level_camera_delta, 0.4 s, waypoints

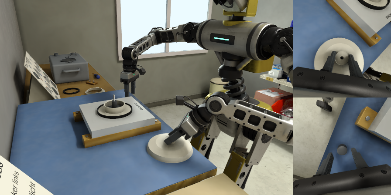R -83 412 1080, 0 100 0, -43 0 -90, 52. L 86 413 654, -61 74 27, 40 0 92, 35. Base. Camera 457, 0 37 93, 100 -1 0

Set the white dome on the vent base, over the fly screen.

R500500500500500500500 L467404527500506500495 B500500500
